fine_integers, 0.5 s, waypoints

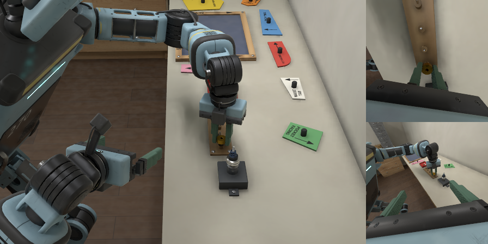R 465 -195 270, 9 93 -36, 100 -7 6, 110. L 555 176 38, 0 0 -100, 100 -2 0, 24. Base. Camera 810 -883 884, -26 77 -59, 95 32 -1
46505,-19466,26972,-15202,-14728,-11131,11000,55521,17608,3820,-22474,-21923,-17,2428,0,0,0

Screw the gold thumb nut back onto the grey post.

46503,-19465,26973,-15201,-14729,-11131,11000,56477,15903,9418,-21737,-22672,-10,0,8,-6,0
